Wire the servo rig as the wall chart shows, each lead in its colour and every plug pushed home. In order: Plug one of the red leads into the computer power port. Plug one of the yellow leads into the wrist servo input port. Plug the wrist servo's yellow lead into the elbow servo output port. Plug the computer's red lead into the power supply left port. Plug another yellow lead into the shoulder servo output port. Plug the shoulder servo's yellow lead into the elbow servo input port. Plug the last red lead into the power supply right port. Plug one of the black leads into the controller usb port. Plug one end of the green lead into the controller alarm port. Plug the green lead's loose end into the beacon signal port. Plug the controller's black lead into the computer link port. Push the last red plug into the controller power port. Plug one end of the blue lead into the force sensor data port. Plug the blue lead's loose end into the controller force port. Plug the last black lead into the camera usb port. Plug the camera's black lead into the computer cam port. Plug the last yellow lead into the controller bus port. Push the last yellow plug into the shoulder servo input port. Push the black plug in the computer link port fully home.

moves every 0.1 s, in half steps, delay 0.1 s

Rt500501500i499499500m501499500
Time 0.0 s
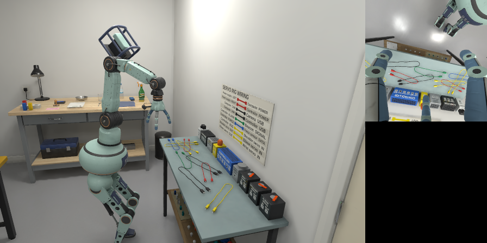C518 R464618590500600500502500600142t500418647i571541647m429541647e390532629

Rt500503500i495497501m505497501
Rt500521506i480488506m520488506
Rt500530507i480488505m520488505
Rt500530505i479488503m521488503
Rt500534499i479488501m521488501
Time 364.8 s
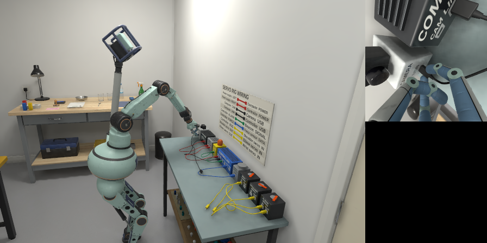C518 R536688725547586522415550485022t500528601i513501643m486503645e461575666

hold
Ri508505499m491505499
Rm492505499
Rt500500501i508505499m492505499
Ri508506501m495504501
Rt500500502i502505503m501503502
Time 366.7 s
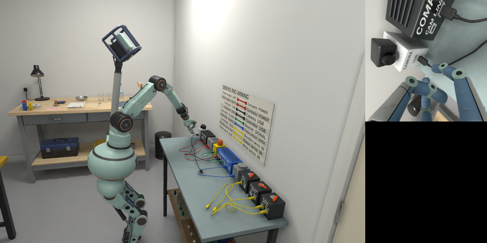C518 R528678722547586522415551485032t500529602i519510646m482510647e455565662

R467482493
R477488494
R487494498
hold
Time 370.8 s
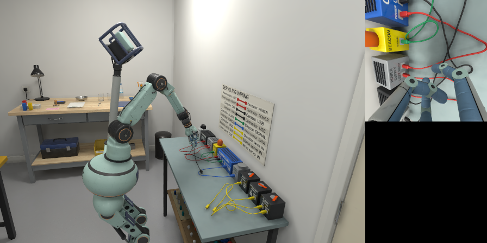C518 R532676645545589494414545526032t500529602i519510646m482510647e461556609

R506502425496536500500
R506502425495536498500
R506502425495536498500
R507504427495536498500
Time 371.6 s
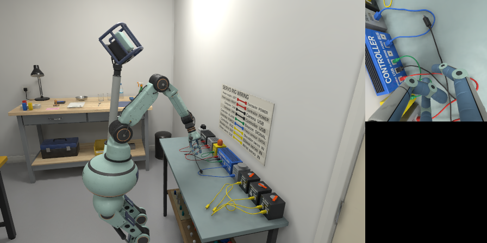C518 R534677611535587465441550563032t500529602i519510646m482510647e465556602

R505526441491536496500
R505530445491534496500
R505532450491530496500
R505532459492526497500
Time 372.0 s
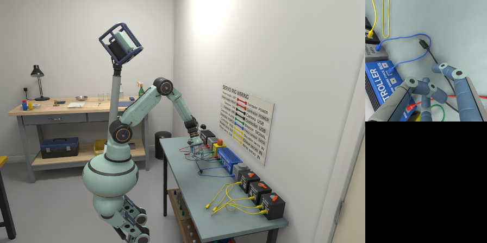C518 R535683598526584452461555574032t500528602i519510646m482510647e472562602

R502526470495520498500
R502520478495514498500
R501512488
R501504497499502498500
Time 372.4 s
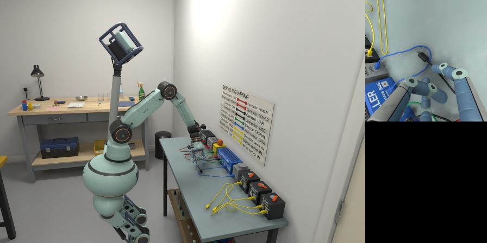C518 R535689590519581444474559576032t500529602i519510646m482510647e477568602

hold
hold
R485496476504500503500
R472492451509500504500
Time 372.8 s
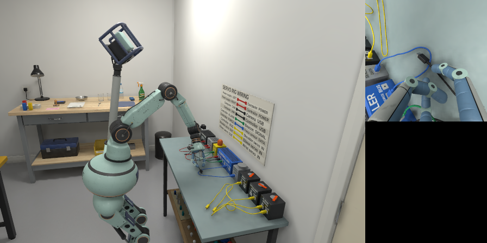C518 R535689589519580443475560576032t500529602i519510646m482510647e478568602

R468488440512502505500
R471492445511504503500
R481506463508502503500
R492518481
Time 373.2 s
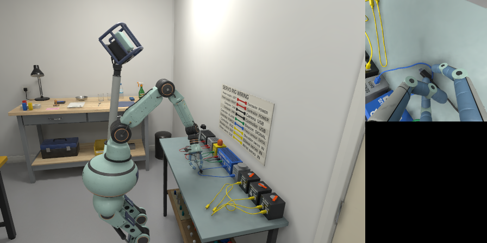C518 R529687578516585449474553581032t500529602i519510646m482510647e475561594

R502518495
R507510501
R511502503
R513496504
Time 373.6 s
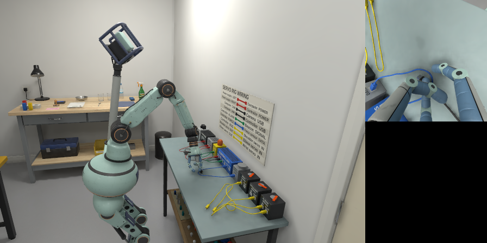C518 R529691576515586451474551582032t500529602i519510646m482510647e476562593

R513494504
R513496504
R514498506
R514498506
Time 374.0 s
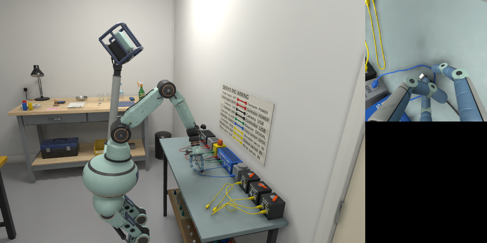C518 R532690577515586451474552582032t500528602i519510646m482510647e477563593

R511490503
R508480503
R505472502
R503472501
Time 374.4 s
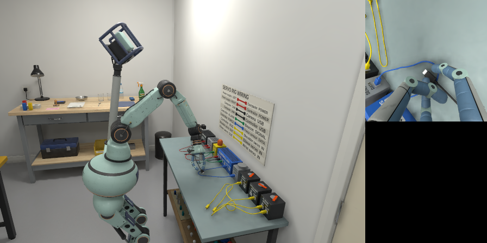C518 R534687578515586451474552582032t500529602i519510646m482510647e476563593

R500482500
hold
hold
hold
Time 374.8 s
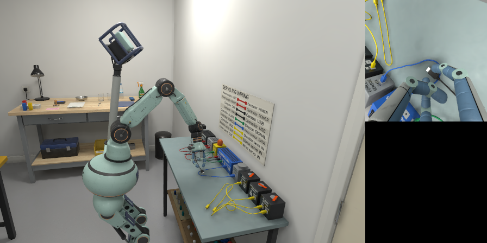C518 R534683578515586451474551582032t500529602i519510646m482510647e474561592

R499510521496500497500
R500518543492502497500
R501522549490502498500
R501520545490500498500
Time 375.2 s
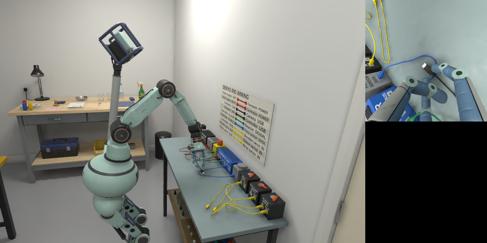C518 R534686584516583447475555580032t500529602i519510646m482510647e476563596

R500516534492498497500
R500512525495500496500
R500506513498500496500
hold
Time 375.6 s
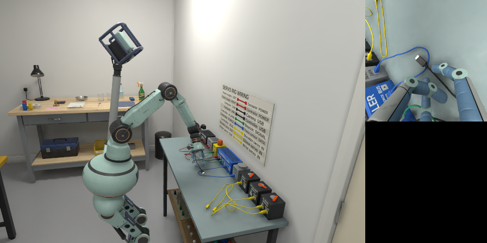C518 R535689590518580443476560577032t500529602i519510646m482510647e478568602

hold
hold
R508500471503502492500
R516500444504504482500
R517502437505504479500
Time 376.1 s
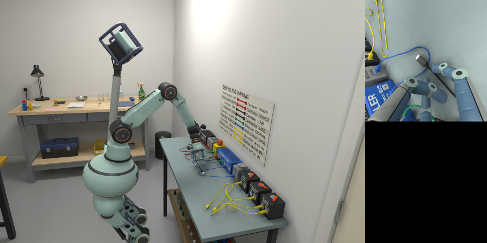C518 R535689588520580443478560577032t500528602i519510646m482510647e478568601

R516508444504504482500
R510520468503502489500
R503526489
R498522505
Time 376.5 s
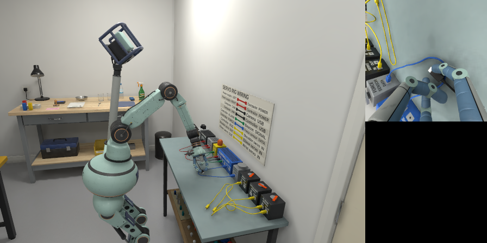C518 R539691577528579445488559579032t500529602i519510646m482510647e479567596

R496512513i499500501
R493508522i500505503
R492504527i502512504
R493504522i504518505m501501500
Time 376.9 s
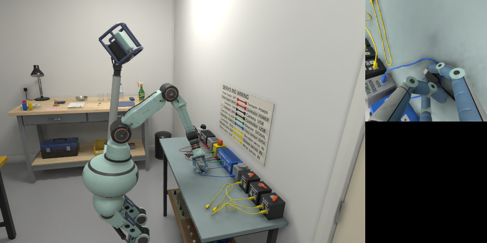C518 R538694579529579445488560579028t500528602i516504645m482510647e480569598

R498504513i508523505
R502506499i511525505m500501500
R503508489
R503510489i510525504
